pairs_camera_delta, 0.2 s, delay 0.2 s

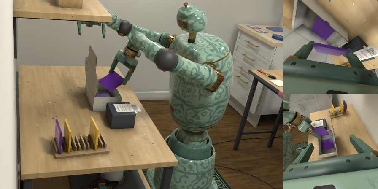R -249 -306 1775, 13 88 -45, -94 -4 -34, 110. L -116 -86 1723, -46 85 27, 64 53 -56, 97. Base. Camera 828, 13 -89 -43

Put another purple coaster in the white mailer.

R: position x=+0 y=+0 z=+0 | L: position x=-32 y=-12 z=+38 rotation rx=-9.3 ry=+23.0 rz=+4.6 grip=-11
